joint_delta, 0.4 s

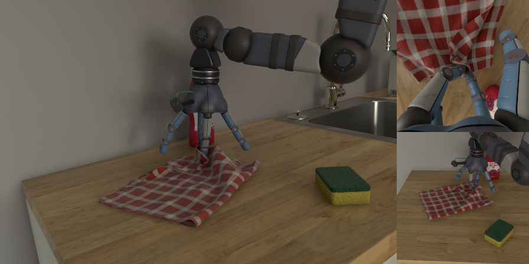R joints 56 6 105 -1 -105 63, 198 -297 41, 5 -8 -100, -48 -88 5, 0, tips 0 -4 148, 90 0 145, 2 10 150, -99 0 141. Torso joints 544. Base. Camera 619 301 276, -55 -80 -26, -81 58 -7

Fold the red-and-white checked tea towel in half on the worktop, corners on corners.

R506494503498514343501t500512493i500500500m499479489r499500499 B500500500
